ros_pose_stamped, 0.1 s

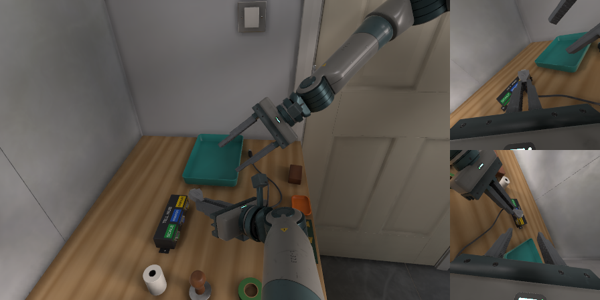R 666 218 168, 42 70 -57, 80 1 60, 69. L 641 341 90, 91 7 -41, -5 -96 -27, 12. Camera 252 576 587, 63 -51 -59, -66 -75 -5
right_pose: {position: {x: 0.6656, y: 0.2183, z: 0.1678}, orientation: {x: -0.534, y: -0.709, z: -0.458, w: 0.051}}
right_gripper: {position: 0.0685}
left_pose: {position: {x: 0.6412, y: 0.3408, z: 0.0904}, orientation: {x: -0.834, y: 0.094, z: -0.534, w: 0.101}}
left_gripper: {position: 0.0117}

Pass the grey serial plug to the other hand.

right_pose: {position: {x: 0.6727, y: 0.2144, z: 0.1635}, orientation: {x: -0.533, y: -0.709, z: -0.458, w: 0.051}}
left_pose: {position: {x: 0.6208, y: 0.3515, z: 0.0666}, orientation: {x: -0.852, y: -0.080, z: -0.495, w: 0.151}}
left_gripper: {position: 0.0002}
